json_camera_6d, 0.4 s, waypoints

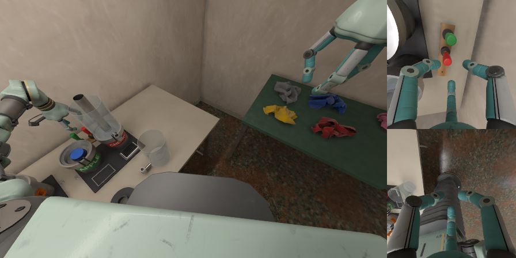R 286 -105 294, 0 59 81, 50 70 -51, 32, tips 0 -24 147, 21 12 146, -21 12 146. L -640 -32 689, -8 45 89, -99 -12 -3, 51, tips 0 34 147, 29 -16 146, -29 -17 147. Base. Camera 1529, 0 -59 -81
{"right": {"position": [0.286, -0.105, 0.294], "rotation": [0.869, -0.401, 0.291, 0.495, 0.704, -0.508], "gripper": 0.032, "thumb": [0.000, -0.024, 0.147], "index": [0.021, 0.012, 0.146], "middle": [-0.021, 0.012, 0.146]}, "left": {"position": [-0.640, -0.032, 0.689], "rotation": [-0.089, 0.884, -0.459, -0.993, -0.116, -0.032], "gripper": 0.051, "thumb": [0.000, 0.034, 0.147], "index": [0.029, -0.016, 0.146], "middle": [-0.029, -0.017, 0.147]}, "base": [0.000, 0.000, 0.000]}

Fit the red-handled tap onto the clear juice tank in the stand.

{"right": {"position": [0.286, -0.105, 0.293], "rotation": [0.869, -0.400, 0.292, 0.496, 0.704, -0.509], "gripper": 0.032, "thumb": [0.000, -0.024, 0.147], "index": [0.021, 0.012, 0.147], "middle": [-0.020, 0.013, 0.146]}, "left": {"position": [-0.632, -0.015, 0.726], "rotation": [-0.079, 0.885, -0.460, -0.994, -0.104, -0.030], "gripper": 0.032, "thumb": [0.000, 0.023, 0.144], "index": [0.018, -0.011, 0.143], "middle": [-0.018, -0.011, 0.143]}, "base": [0.000, 0.000, 0.000]}
